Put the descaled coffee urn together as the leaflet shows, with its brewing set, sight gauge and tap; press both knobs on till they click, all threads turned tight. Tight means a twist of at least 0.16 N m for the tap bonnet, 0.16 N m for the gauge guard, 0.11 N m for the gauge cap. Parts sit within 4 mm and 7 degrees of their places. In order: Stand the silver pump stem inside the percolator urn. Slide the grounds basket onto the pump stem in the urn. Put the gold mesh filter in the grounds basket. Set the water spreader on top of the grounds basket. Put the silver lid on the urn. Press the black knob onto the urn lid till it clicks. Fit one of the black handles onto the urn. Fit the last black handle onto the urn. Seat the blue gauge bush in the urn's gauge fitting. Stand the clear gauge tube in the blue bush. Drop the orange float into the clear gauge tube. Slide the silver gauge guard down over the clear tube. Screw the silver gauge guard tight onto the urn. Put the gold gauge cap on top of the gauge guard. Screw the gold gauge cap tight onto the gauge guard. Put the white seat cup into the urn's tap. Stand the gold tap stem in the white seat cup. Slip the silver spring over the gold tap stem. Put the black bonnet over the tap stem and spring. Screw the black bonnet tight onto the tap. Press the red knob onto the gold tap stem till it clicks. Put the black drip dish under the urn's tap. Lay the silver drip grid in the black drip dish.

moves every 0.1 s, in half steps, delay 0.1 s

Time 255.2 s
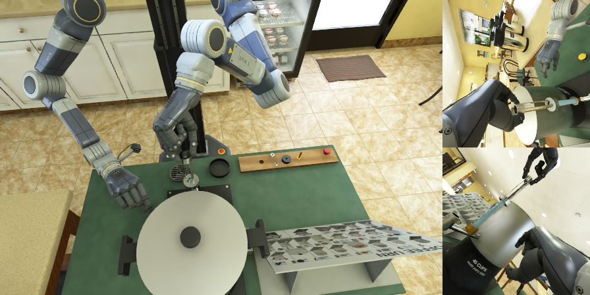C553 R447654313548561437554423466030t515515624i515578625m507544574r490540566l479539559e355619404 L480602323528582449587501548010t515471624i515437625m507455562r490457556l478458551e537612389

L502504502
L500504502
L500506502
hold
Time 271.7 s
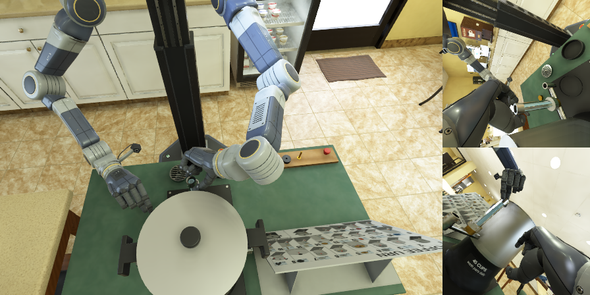C553 R447654313548561437554423466030t515515624i515578625m507544574r490540566l479539559e355619404 L482631323449582474545500411019t515476624i515429626m507456569r490459561l478460555e539599381

L497500508500442498500m500501503r500500502l500500502
L497500512500414500500r500500502e550570582
L495498512500400500500r500500502l500500501e539570589
L491498509500394500500r500500502e519566583
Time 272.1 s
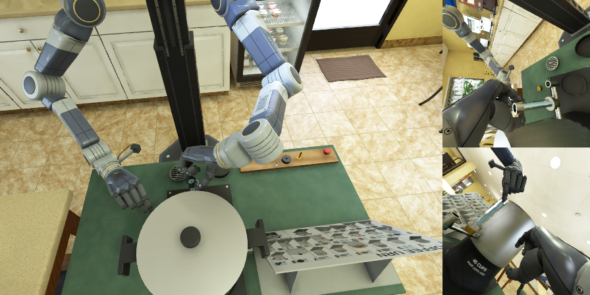C553 R447654313548561437554423466030t515515624i515578625m507544574r490540566l479539559e355619404 L481631323463583457575499434018t515476624i515430626m507457573r490459563l478460559e545608392

L487498507498396502500r500500502
L487498505498402502500
L488498501498406500500
L488496499498408500500
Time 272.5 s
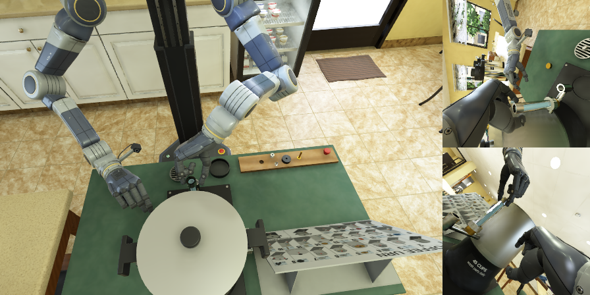C553 R447654313548561437554423466030t515515624i515578625m507544574r490540566l479539559e355619404 L481631324508583444599499514018t515476624i515430626m507457574r490459565l478461559e544622406

L490498497498406500500
L490500495498396500500
L490498495498396500500t500496500i500504500
L494496497498432498500t500495500i500505500
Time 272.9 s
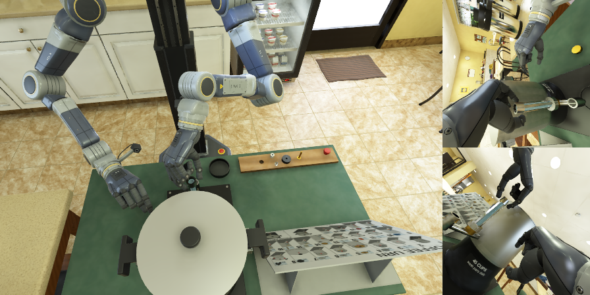C553 R447654313548561437554423466030t515515624i515578625m507544574r490540566l479539559e355619404 L480631323543583464564500577018t515476624i515430626m507457574r490459565l478461559e529624397

Lt500495500i500505500
Lt500495500i500505500
Lt500498499i500502499
Lt500494498i501507498m500500499r500500499l500500499
